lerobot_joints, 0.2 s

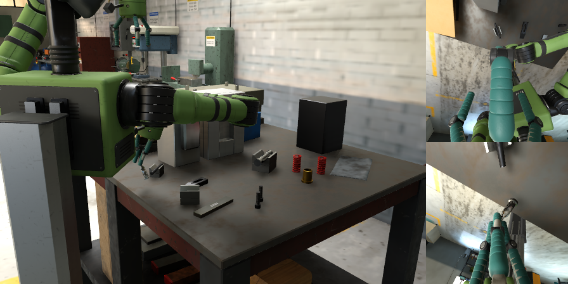R joints 77 45 -81 127 -89 77 -114, 348 -61 1110, -10 33 -94, 23 -91 -35, 12. L joints 148 -8 -118 47 154 -109 50, 411 -42 1480, 0 0 -100, 0 -100 0, 102. Torso joints 894. Camera -786 -473 1515, 95 14 -28, 14 -99 1
{"right_j1.pos": 76.5, "right_j2.pos": 45.0, "right_j3.pos": -80.8, "right_j4.pos": 126.9, "right_j5.pos": -88.8, "right_j6.pos": 77.1, "right_j7.pos": -114.0, "right_grip.pos": 12, "left_j1.pos": 148.0, "left_j2.pos": -7.9, "left_j3.pos": -118.4, "left_j4.pos": 46.5, "left_j5.pos": 154.3, "left_j6.pos": -108.7, "left_j7.pos": 50.2, "left_grip.pos": 100, "t1.pos": 894.3}

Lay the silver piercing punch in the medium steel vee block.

{"right_j1.pos": 81.5, "right_j2.pos": 41.2, "right_j3.pos": -84.6, "right_j4.pos": 130.8, "right_j5.pos": -91.4, "right_j6.pos": 87.7, "right_j7.pos": -104.7, "right_grip.pos": 0, "left_j1.pos": 148.0, "left_j2.pos": -7.9, "left_j3.pos": -118.4, "left_j4.pos": 46.6, "left_j5.pos": 154.3, "left_j6.pos": -108.6, "left_j7.pos": 50.2, "left_grip.pos": 100, "t1.pos": 894.3}
